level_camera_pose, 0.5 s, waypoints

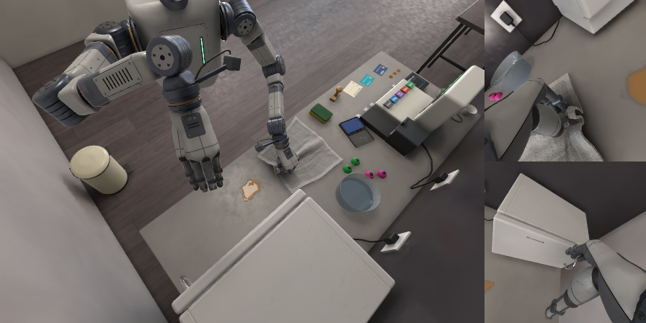R -51 464 232, 0 100 0, 36 0 -93, 96, tips 15 -12 123, 21 106 124, 4 106 125, -13 107 122, -28 104 102. L 218 913 413, -1 100 -1, -63 1 78, 0, tips 15 -37 124, 22 -50 126, 3 -49 125, -12 -47 122, -28 -49 110. Camera 929, 5 89 44, 100 -5 0
R487616308500600500536500407096t500500500i500500500m500500500r500500500l500500500 L554728353499600499437501578000t500500500i500500500m500500500r500500500l500500500

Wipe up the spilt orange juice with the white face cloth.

L537729338499600499443500582000t506456474i496528485m502512493
